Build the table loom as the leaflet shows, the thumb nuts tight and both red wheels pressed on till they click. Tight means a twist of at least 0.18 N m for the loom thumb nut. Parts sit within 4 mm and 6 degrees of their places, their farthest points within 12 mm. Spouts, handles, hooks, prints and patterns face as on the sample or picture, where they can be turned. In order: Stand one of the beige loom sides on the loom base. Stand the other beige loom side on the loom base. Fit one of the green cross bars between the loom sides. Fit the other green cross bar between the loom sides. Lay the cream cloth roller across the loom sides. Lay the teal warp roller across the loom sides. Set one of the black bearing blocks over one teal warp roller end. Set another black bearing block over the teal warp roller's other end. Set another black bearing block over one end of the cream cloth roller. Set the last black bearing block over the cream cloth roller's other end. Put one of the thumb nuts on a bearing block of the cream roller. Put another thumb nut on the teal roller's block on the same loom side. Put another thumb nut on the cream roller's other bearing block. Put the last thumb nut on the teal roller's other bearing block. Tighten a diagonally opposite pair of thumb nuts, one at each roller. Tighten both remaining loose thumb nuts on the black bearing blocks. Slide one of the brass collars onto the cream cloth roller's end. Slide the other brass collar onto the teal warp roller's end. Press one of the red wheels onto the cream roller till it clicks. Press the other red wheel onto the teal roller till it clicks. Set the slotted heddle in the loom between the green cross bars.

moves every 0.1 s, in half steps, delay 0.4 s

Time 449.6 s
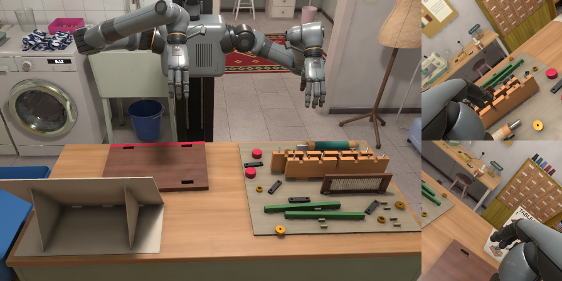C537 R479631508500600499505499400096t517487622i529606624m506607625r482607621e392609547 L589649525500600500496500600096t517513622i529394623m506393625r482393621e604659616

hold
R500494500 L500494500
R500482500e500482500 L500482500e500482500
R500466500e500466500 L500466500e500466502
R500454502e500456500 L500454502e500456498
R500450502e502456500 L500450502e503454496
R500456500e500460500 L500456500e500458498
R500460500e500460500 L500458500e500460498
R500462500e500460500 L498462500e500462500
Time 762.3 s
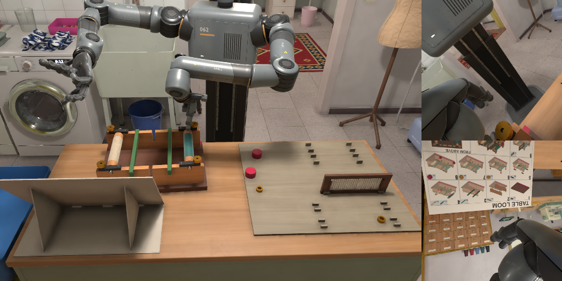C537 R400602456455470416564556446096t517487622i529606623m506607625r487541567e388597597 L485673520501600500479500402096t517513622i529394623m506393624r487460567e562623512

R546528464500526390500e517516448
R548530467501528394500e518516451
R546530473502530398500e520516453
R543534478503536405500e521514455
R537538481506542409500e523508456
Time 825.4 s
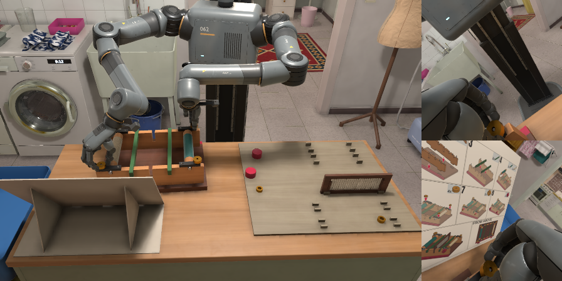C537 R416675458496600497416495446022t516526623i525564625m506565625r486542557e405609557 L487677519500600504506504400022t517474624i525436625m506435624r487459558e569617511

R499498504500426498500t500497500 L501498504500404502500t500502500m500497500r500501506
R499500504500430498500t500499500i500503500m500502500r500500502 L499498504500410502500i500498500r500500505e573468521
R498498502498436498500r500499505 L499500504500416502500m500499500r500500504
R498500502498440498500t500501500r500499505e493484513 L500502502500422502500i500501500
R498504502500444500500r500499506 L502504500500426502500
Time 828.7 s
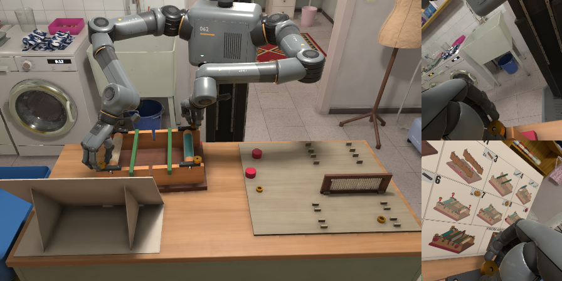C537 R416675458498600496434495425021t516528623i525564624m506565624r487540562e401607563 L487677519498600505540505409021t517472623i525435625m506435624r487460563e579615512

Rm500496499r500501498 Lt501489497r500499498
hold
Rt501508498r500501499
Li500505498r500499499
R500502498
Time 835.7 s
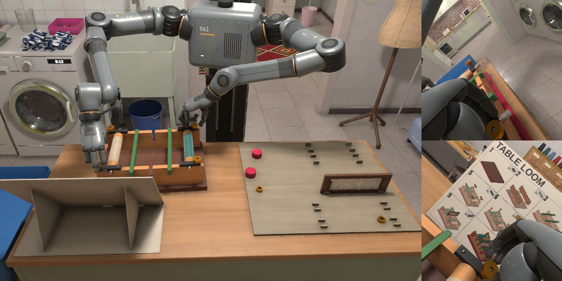C537 R416675459501600495521495402033t516522623i526572625m506572625r487540566e396604571 L487677520496600500600504504034t517478623i526428624m506428624r487460567e600608519

R500498498502562500500t501505499i500499499m500498499r500500499
R500498498500576502500t501507498i500499499r500500497
R502500498498582502500t501507498i500497499m500497498
R501500496498584502500t501508498r500500497
R501500496500582502500t501508498i500496499m500496498r500500497
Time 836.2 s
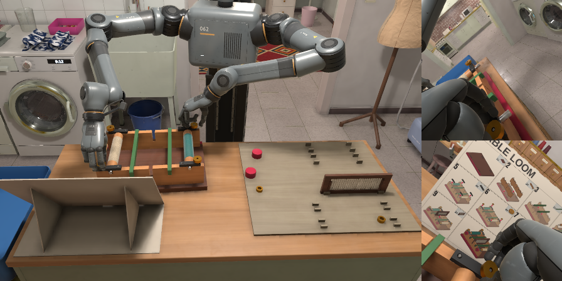C537 R416675459500600496497496400024t516525624i525565625m506566625r487540566e395606571 L487677520496600500600504504034t517478623i526428624m506428624r487460567e600608519

R500498498500562500500t502510498i500496499
R500498500500528500500r500500497
Rt502510498i500495499m500495499r500500497
Ri500494499
Rr500501498
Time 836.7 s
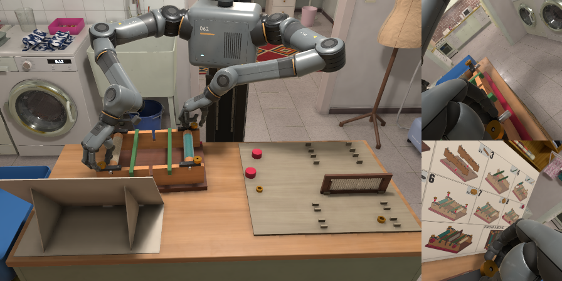C537 R416676458497600496430495429022t516527623i525565624m506565624r487540562e400612563 L487677520496600500600504504034t517478623i526428624m506428624r487460567e600608519

R500500498t501505499i500497499m500498499r500501500
R502500498500498500500t500501500i500501500m500501500r500500501
R502498500500492500500t500499500i500502500m500502500e498490502
R500496500500484500500t500498500i500502500m500502500
R500496500500464500500t500498500i500502500m500502500
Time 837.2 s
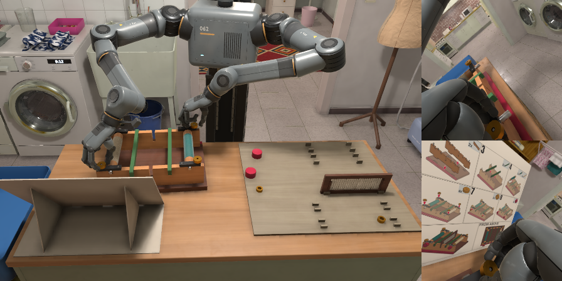C537 R416676458497600496425495434021t516527623i525565624m506565624r487541558e402613561 L487677520496600500600504504034t517478623i526428624m506428624r487460567e600608519

R500500502500438500500t500497500i500503500m500503500
R499498504500422500500t500498500
R499498504500416498500
R499500504500420498500i500502500m500502500r500500503
R499504504500428498500t500499500m500502500r500500505e496470509 Le500500498
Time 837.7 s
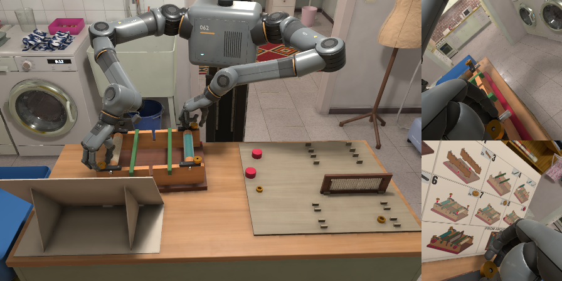C537 R416675458497600496441495419027t516525623i525568624m506568624r487541559e400611564 L487677520496600500600504504034t517478623i526428624m506428624r487460567e600607519

R500504502500438498500i500502500r500500506
R498500500498464500500m500501500
R500500500498488500500
Rr500500501
hold
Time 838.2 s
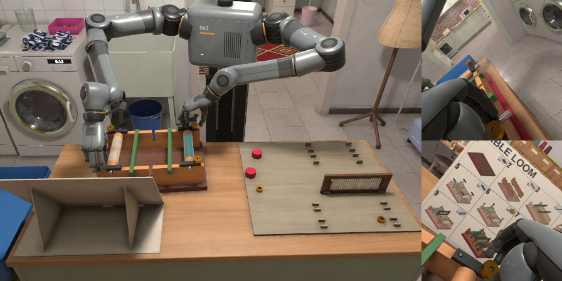C537 R416676459501600496510496401032t516523623i526571624m506571624r487540563e395606571 L487677520496600500600504504034t517478623i526428624m506428624r487460567e600607519

Rt501502500i500498500m500497500r500500501 Lt500498500i500502500m500502500
Rt501504500i500496500m500495500 L500500500500502502500t500495500i500504500m500505500
L500500500502504502500
Rt500503500i500496500m500495500 L500500500502508500500t499496500i500504500m500505500
Rt500503500i500496500m500496500 L500498500500514500500t499496500i500504500m500505500
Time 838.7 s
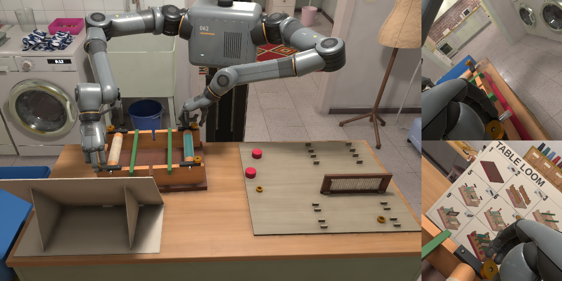C537 R416676459501600495520494402033t516522623i526572624m506572624r487540566e396605571 L487677520496600500600504504034t517478623i526428624m506428624r487460567e600607519

Ri500496500m500499500 L500498502498532500500t499501500i500504500
Rt500504500i500499500m500497499r500500499 L500498500498548500500t500499500i500499500m500501500
Rt501510498i500497499m500495498r500500497 L500500500500554500500t501491498i500502499m500504498r500500499
Rt502515496i500495498m500492497 L502500500500556500500t501481495i500506498m500507497r500500497
Rr500500497 L500498500500558500500t501476492i499510497m500509496
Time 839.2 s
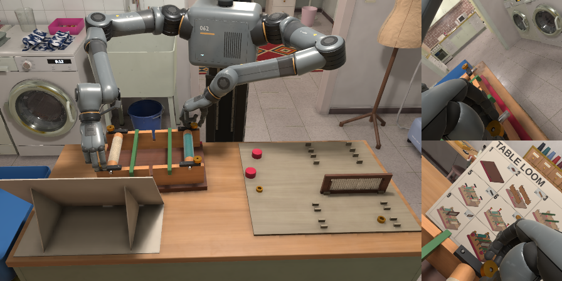C537 R416676459501600495520495402023t517526623i525566624m506566625r487540567e396605571 L487677520495600501600505494023t517474624i525434624m506435625r487460567e599605518

Rt501515496i499493498m500490497r500500497 L500498498502558500500i499508498r500500497
Rr500500497 L500498498500556500500i499509498m500511496r500500497
Rr500500497 L498500500500556500500r500500497
Rr500500497 L498500500500558498500t500479493i499510497r500500497
L498498498498558498500t499479493r500500497
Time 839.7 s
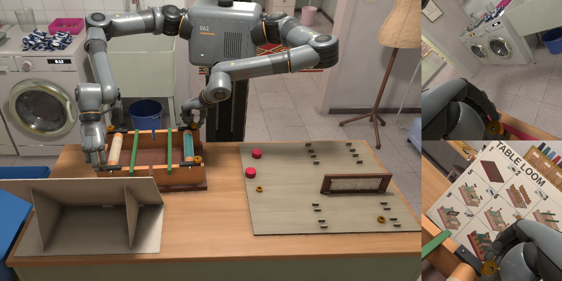C537 R416676459501600495520495402020t517528623i525564624m506566625r487541563e396605571 L487677520496600503584505445019t518472623i525436624m506436624r487460564e592603515

Rt501514496i500495499r500501497 L500500498498556500500e449508490
Re502494498 L500500500500556500500t498481494i499509497m500510496r500499497
Rm500492497 L500500500500558498500t497481494m500509496
Rt501513497r500501499 L500500498498554498500t496482494
L502500500500482500500r500499499e516494501
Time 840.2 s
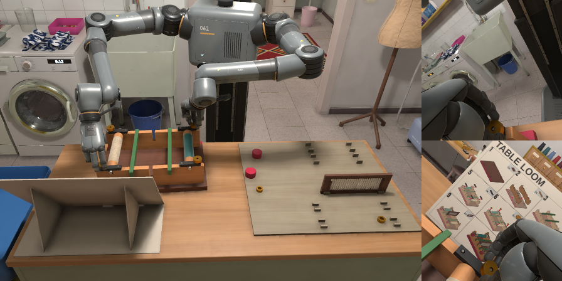C537 R416676459501600495520495402020t517528623i525563624m506565625r487541559e396605571 L487677519498600504544505410019t520471623i525435624m506436624r487460560e581611512

Ri500495499r500501499 Lm500507497
hold
hold
hold
Lt501481494i499511497m500509496r500499500
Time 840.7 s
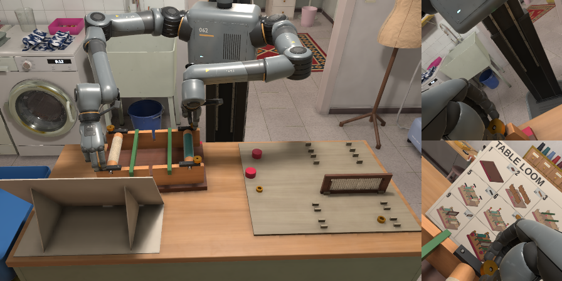C537 R416676459502600495520494402020t517528623i525564624m506565625r487542557e396604571 L487677519499600505526505404019t517471623i525434624m506437624r487458557e572612511

Rt501512497i500496499 L500500500t500488497i500507498m500506498
Rt501510497i500497499m500493497 L498502500498498498500t500498500i500501500m500501500r500501500
L498500502498494498500t500501500i500499500m500499500r500501500
Rt500509498m500494498 L498498502498490500500t500501500i500498500m500498500
Rt500511497m500493497 L500498502500474500500t499501500i500498500m500497500
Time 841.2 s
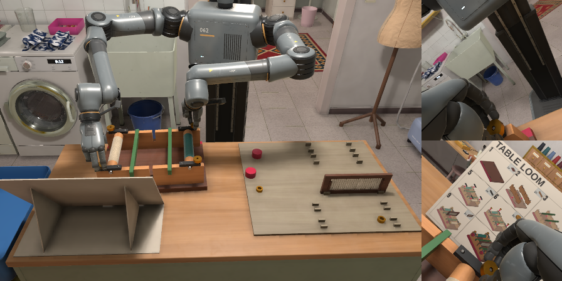C537 R416676459501600495520495402020t517528623i525563624m506565625r486543556e396604571 L487677519498600505527505404019t516471623i525434624m506437624r486457557e574611511

Rt501513497i500496499m500492497 L502496502500448500500t500502500i500497500m500497500
L502496502500428500500t500504500i500496500m500494500r500501503
L501496504500420500500t501505500r500501505e568464518
L501498504500420500500m500496500r500501507
L500502500500424502500t500501500r500501506
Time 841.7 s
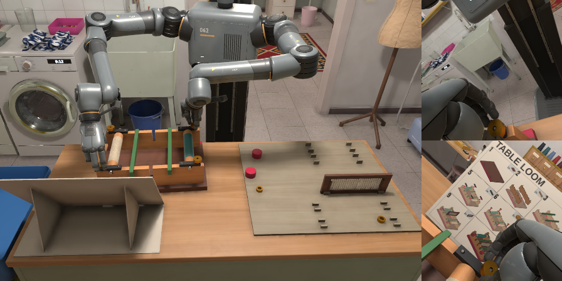C537 R416676459501600495520495402020t517527623i525564624m506565625r486543556e396604571 L487677519499600504543504410025t516474623i525432624m506434624r487458557e576611511

L500504498500432502500r500500505
L500502500500460502500t500499500r500500503e516468509
L500500502
hold
L500500500500500500500
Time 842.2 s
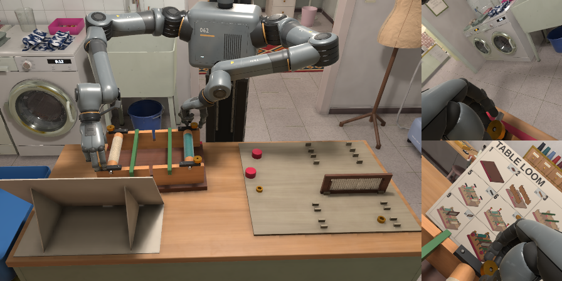C537 R416676459501600495520495402020t517528623i525564624m506565625r486543556e396604571 L487677520497600502592504461034t517479623i526428624m506428624r487460564e592602516

Rt500512497m500493497 L502500500
Lt500497500i500502500m500503500
Lt500492500i499507500m500508500
L502502500500502500500t500497500i500503500m500502500
Lt501492499i500503500m500503499r500500499
L500500500500504500500t502482495i500506498m500506497r500500497
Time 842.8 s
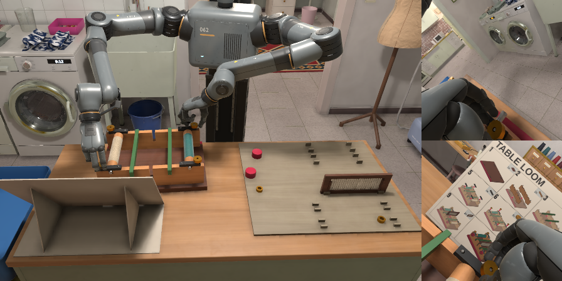C537 R416676459501600495520495402020t517528623i525564624m506565625r486543556e396604571 L487677520496600502596504472034t517478623i526428624m506428624r487460566e594598517

Lt503472490i499512496m500512495
L498498502500506500500t503472489i499513496m500512495r500500497
L498498502500510500500t503471489i499514496m500514495r500500497
L498498502500518502500
L498498500500532500500r500500497
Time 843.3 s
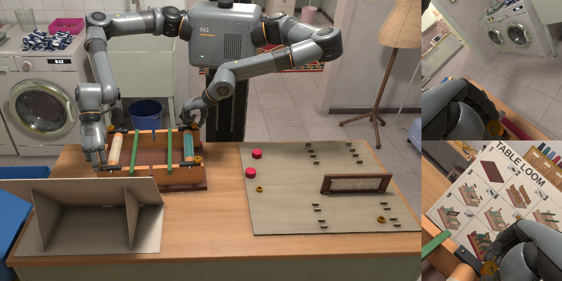C537 R416676459501600495520495402020t517528623i525564624m506565625r486543556e396604571 L487677520496600502595504470022t517472623i525433624m506433624r487460565e594598517

L498498500500544500500r500500497
L498498502500548500500
L500498502502550500500i499516495m500511495r500499498e466526487
Rt501514496m500492497 L502498502502550500500
Rt501516496i500495499m500491497 L502500502500546500500t498472489r500499498
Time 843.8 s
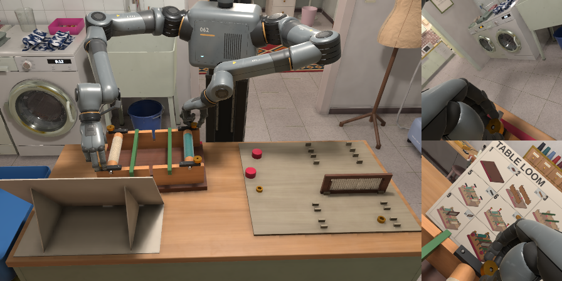C537 R416676459501600495520495402020t517528623i525564624m506565625r486543556e396604571 L487677520496600502590504456019t518470623i525433624m506435624r487460561e593601516

Rt501518494i500494498m500490496 L502498502500530500500
hold
Rt501517495 Lt496473489m500509496r500499499
Rt501518495
Rt502519494i500493498m500489496 L502500502500500500500
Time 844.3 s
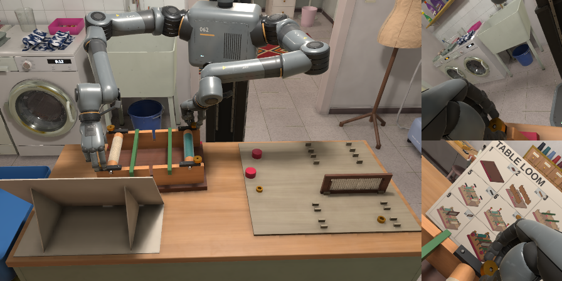C537 R416676459501600495520495402020t517528623i525563624m506565624r486543556e396604571 L487677519497600504562505422018t522469623i525433625m506437623r487459558e584608513

Lt495473489
hold
hold
L500500500500500500500
Lt495473489
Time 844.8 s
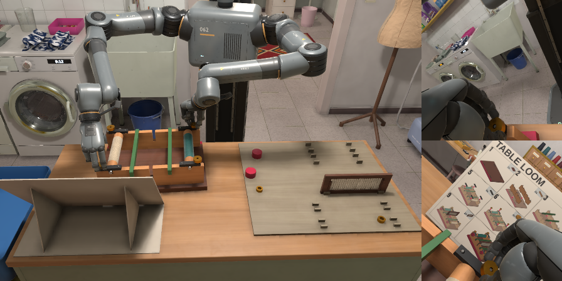C537 R416676459501600495520495402019t517528623i525563624m506565624r486543556e396604571 L487677519497600504559505419018t521469623i525432625m506437623r486458556e583609513

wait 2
L502500502500500500500
Rt501513496i500497499m500492497 L501500504498490498500t494477491i499515495m500507497
L503500505498478498500t494481492i499513496m500506497
L503500505500470500500t494483494m500505498
Rt501514496i500496499 L504500503500468500500t496484494i499512497
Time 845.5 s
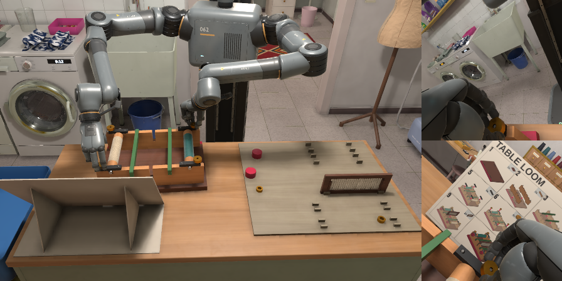C537 R416676459501600495520495402019t517528623i525563624m506565625r486543556e396604571 L487677519497600504560506420018t519469623i525432625m506437623r486457556e584609513

Rt501515496i500495499m500491497 L502498502500480500500t498483494
L500498502500494500500t500482494m500507497
Rt501516496 Lt501481494
hold
R500498500500502500500
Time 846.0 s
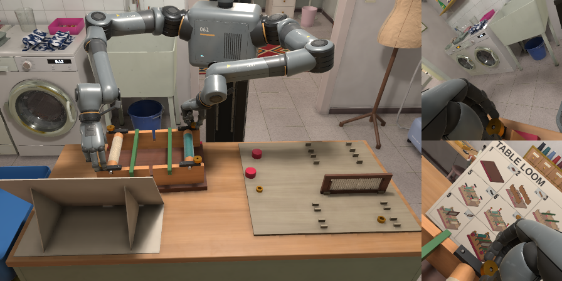C537 R416676459501600495520495402020t517528623i525564624m506565625r486543556e396604571 L487677519497600503577505437019t513470622i525433624m506436624r486457556e589607514

R500498500500510500500 Lt502481493i499512496
R500498500500520500500
R500496500500536500500t501515496
R500496498500552502500 Lt502480493
R500498498500558502500 Lt503478493i499513496m500508497
R502496498498560500500t501517495m500490496 Lt503477492m500509497
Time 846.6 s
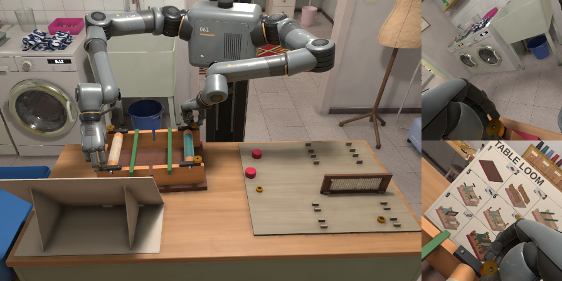C537 R416676459501600495517495402020t517528623i525564624m506565625r486543556e396604571 L487677519497600503578505438019t513470623i525433624m506436624r486457556e590606514

R502496498498560500500t501519494i500494498
R500498498500560500500m500489495 Lt503477492m500508497
R500496500500560500500e523502466
R500496500500560500500 Lt503479493
R500498498500558500500t502519494
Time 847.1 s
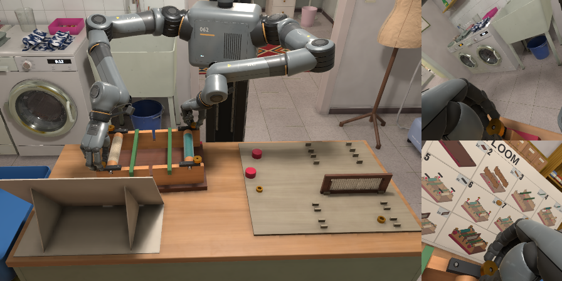C537 R416676459499600495471495404020t517528623i525563624m506565625r486543556e396606569 L487677519497600503578505438019t514470622i525434624m506436623r486457556e590606514

R500496498500554500500
R500496500500534500500
R500496500500512502500
Lt504480493i499512496m500507497
hold
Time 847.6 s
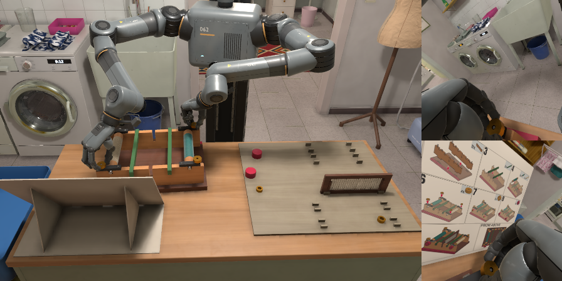C537 R416676458497600496424495435019t516528623i525563624m506565625r486543556e402609560 L487677519497600503578505438019t515470623i525434624m506437624r486457556e590606514

Rt502515496i500495499m500491497
R502496500500498500500t501505499i500498500m500497499
R502496498500496498500t500499500i500501500m500501500
R502494498500490498500t500499500i500501500m500501500 Lt503479493
R502492500500478500500t500499500i500502500m500502500
R501496504500448500500t500498500i500503500m500502500
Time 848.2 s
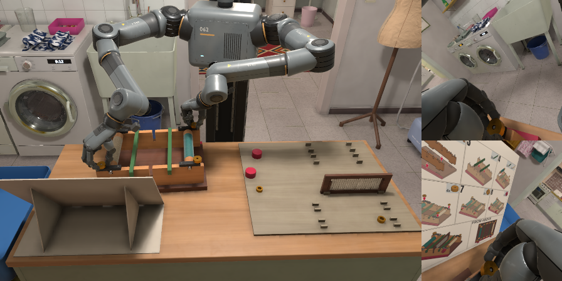C537 R416676458496600496415495447020t516528623i525563624m506565625r486543556e405610557 L487677519497600503578505437019t515470623i525434624m506437624r486457556e590606514

R501500506500416500500t500496500i501506500m500505500r500499502e461480553 Le500500502
R499500506500402500500r500499505 Lt504478493i499513496
R499498504500404498500i500505500r500497506
R501500504500416498500r500498506e487478524
R501504504500430498500r500499505
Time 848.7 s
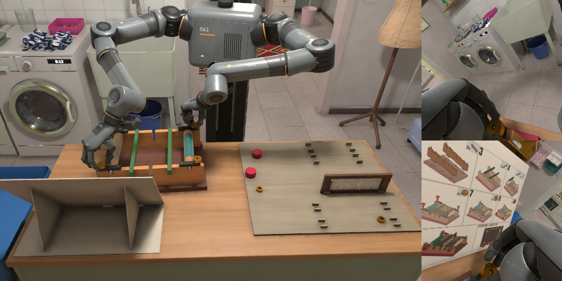C537 R416675458497600496429495430025t516525623i525565624m506568625r486543556e401609561 L487677519496600503578505437019t515470623i525433624m506436624r486457556e589606514

R499504504500438498500t501500500m500500499r500500504 Lt503485495i499510497m500504498
R499504504498458500500e503490496
Lt504482495i499511497m500506498
Rr500500501 Lt503485496i499510498m500504499
Lt503484495i499510497m500505498
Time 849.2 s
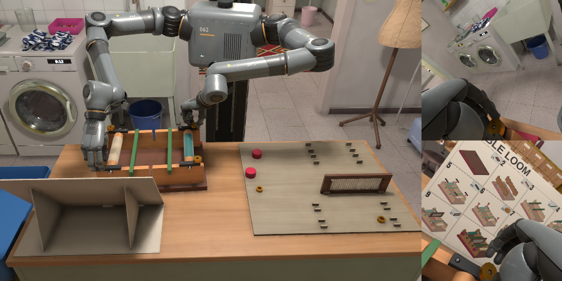C537 R416675459500600495502495400033t516522623i526572624m506572625r487540564e396603571 L487677519497600503578505437019t516470623i525433624m506436623r486457556e589606514

Rt500501500m500499500 Lm500505498
R502500500502502500500t500505500i500496500m500496500
R502500500502504500500
R502498500500508500500t500504500m500496500
R500498500500512500500t500499500i500496500m500496500 Lt503483495i499511497
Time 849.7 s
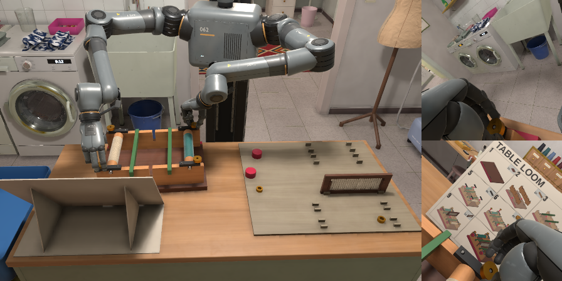C537 R416675459501600495520494402033t517522623i526572624m506572624r487540567e396602570 L487677519497600503578505437019t516470623i525433624m506436624r486457556e589606514

R500498500500528500500t500498500i500496500m500496500 Lt504480493i499513496m500507497
R502498500500548500500 Lt504477492i499514496m500508497
R502498500500558502500t500505499i500499500m500499500 Lt504478492
R502500500500562502500t501515497i500497499m500495498r500501498 Lt503485495i499511497m500504498
R500500500498562500500t502523494i499493498m500491496r500500497 Lt503485496
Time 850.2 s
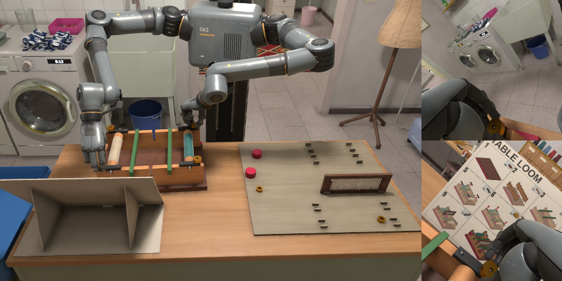C537 R416676459501600496512496401025t517525624i525567624m506566624r487540567e396602570 L487677519497600503578505437019t516470623i525433624m506436624r486457556e589606514

R500500498498560500500t502522493i499492497m500490495 Lt503484495m500505498
R498500498500560500500t502521493i499491497m500487495r500500497e521504468 Lt504481494i499513496m500507498
R498498500500560500500r500500497 Lt504478493i499514496
R498498500500560502500t501520494r500500497 Lt504477492m500508497
R498498498500560502500r500500497
